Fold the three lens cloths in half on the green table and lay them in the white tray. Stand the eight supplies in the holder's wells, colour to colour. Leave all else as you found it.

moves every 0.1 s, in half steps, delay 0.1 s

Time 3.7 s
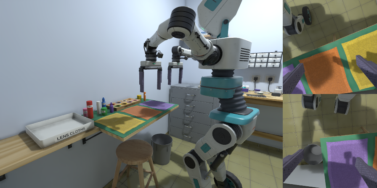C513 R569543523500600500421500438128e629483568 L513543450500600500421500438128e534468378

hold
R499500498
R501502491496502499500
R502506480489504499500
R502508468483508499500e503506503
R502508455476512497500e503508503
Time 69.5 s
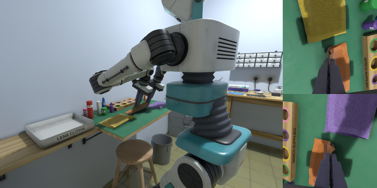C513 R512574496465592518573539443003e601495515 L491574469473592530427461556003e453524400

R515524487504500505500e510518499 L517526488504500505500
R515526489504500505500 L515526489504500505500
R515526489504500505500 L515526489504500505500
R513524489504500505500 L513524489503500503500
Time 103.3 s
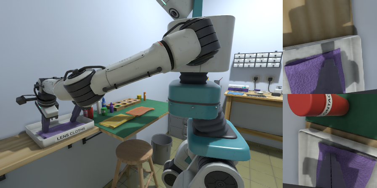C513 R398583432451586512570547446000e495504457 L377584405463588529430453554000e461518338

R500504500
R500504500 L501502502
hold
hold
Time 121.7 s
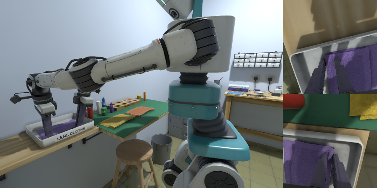C513 R412586419477597493573512433013e496505453 L390586394493599511427488567023e459511349

hold
hold
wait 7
L502502499
L502504499
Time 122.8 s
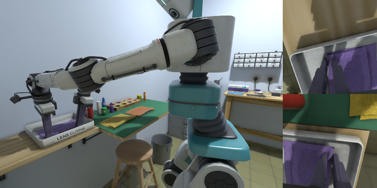C513 R412586419477597493573512433013e496505453 L390586394493599511427488567014e459511349

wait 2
R500502500500500500496 L500502500500500500496
hold
L499502498500500500496
L500502500500500500505
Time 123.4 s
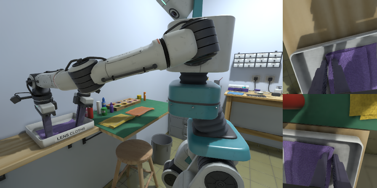C513 R412586419477597493573512433013e496505453 L390586394493599511427487567014e459512348

R501500502500500500497 L500504500500500500505
L500504500500500500505
R500504500500500500497 L499504498499500498505
hold
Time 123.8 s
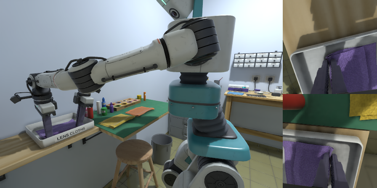C513 R412585419476597493573513433003e496505454 L390586394493599511427487567006e459511349

R500506500499500498500 L499506498498500501505
hold
L499508496499500498505
R502506499 L501508496499500498500
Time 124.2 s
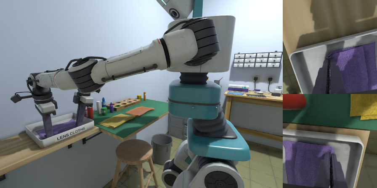C513 R412585419477597493573512433003e496505453 L390585394492599511427487567004e459512348

hold
hold
hold
R500504500 L499504496
R498500501502500499500 L497498497500498500500
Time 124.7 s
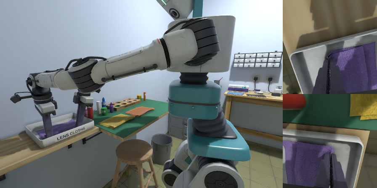C513 R412585419477597493573513433003e496505453 L390585394493599511427487567004e459512348

R497494503503500501500 L496492499501498502500
R495486504503500503500 L492484502503500503500
R492480507504500505500 L492476507504500505500
R490474509506500504500e499478509 L490472507504500507500
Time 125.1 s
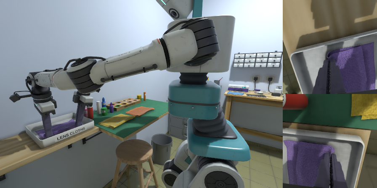C513 R412583419476597494573514433003e495504454 L389584394492599512427486567004e459511347

R489470510506498506500e497474511 L488472508506500506505
R487468513506498506500 L487468511507500508500
R485468513507500508500 L483466514507498508500
R483468514509500508500 L483468514507498508500
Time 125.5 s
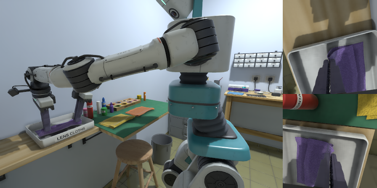C513 R409577422471596498573521434003e495500456 L387577396487598517428479566004e458510343

R482468516509500508500 L481470514509500508500
R480470517509498510500 L481470514509500510500
R478472517508498512500 L480472515508498512500
R479474519508498512500 L478472517508498512500e498492488
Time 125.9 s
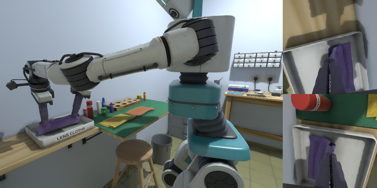C513 R405570425465593504571530436003e494496457 L383570399481595522429470564003e458509341

R477474520510498511500 L476474518508498512500
R475474521510498511500 L476476518510498511500
R473480521510498511500 L474480519511498513500
R472484524508498512500 L473484521509498514500
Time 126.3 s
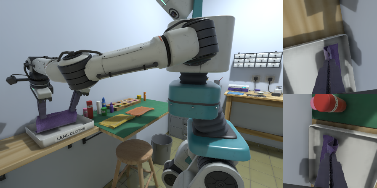C513 R400565429456590509569540440003e494493459 L378565403472592528431460560003e457508340

R472490524508498512500 L471490522508498512500
R472492524508498512500 L473494521507498510500
R473496521507498510500 L473496521507498508500
R475498521507500508500 L473498521507498508500
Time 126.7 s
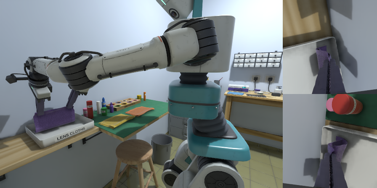C513 R393562435448584514566550444003e494493459 L371562409463586534434450556003e457508343

R474498523507500508500 L474496519507498508500
R473498521504498507500 L474498519507500508500
R479498519504498507500 L476498518504500507500
R482500516 L481498514504498505500
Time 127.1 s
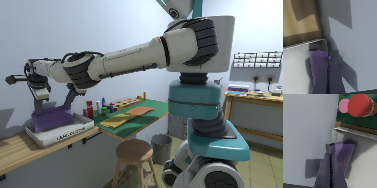C513 R387561439443580517564556447003e494495456 L366562413458583538437444553003e458507348

R487500513503500503500 L487498511
R492500507 L489500506501498504500
R495500504501500502500
R498500501
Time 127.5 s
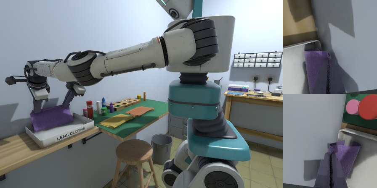C513 R385561441441579518562558448003e494496454 L363561415456581539438441552003e458507351

hold
hold
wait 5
R502504499 L502504499
R505506496 L503506497500502500500
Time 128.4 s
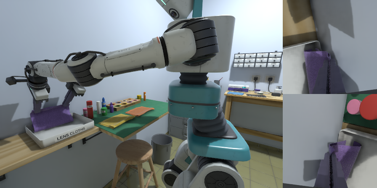C513 R385561441441579518562558448003e494496455 L363561415456581539438441552003e458507351

R508510493 L506510494499502498500
R512512492499502498500 L510512493499502498500
R516514491e497492505 L513514489497502499500
R519514486499504498500 L517516486497502499500
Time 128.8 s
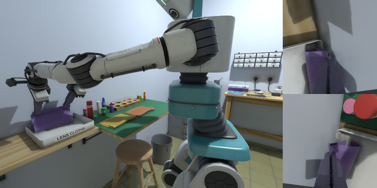C513 R387564440442579518562558447003e494496456 L365564414457581539438442553003e458509347

R520512485499504496500 L516514484497502497500
R522510483496504495500 L516510484497504497500
R522508483496504495500 L518508484497504497500
R522508483498504494500 L518508484496502495500
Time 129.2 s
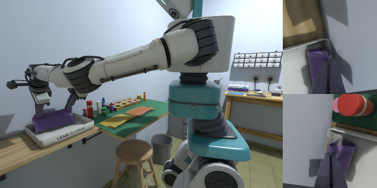C513 R391566437444581518562556445003e494495457 L368566411459583538438444555003e458511343

R520508483499504496500 L516508484497502497500
R520512485499504496500 L517512486497504497500
R519514486499504496500 L517516486
R518516484499504496500 L515516487499502498500
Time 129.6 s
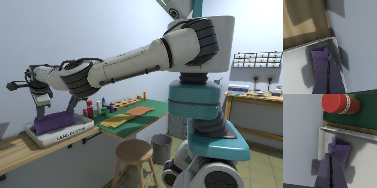C513 R395568433447582519562553442003e494495457 L372568408462585537438447558003e459513339

R519518486501504497500 L513518487499504498500
R517520488501504497500 L511518490
R511520490 L510518493
R510516493500502500500 L508516491498502501500
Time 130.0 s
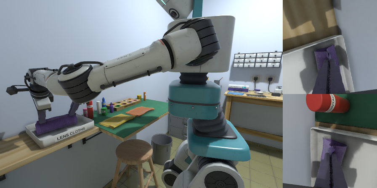C513 R399573429449584520561552440003e494497455 L376572405464585538439448559003e460516334

R506510494500502500500 L506512494
R505508496 L503508497
Le499494496
hold
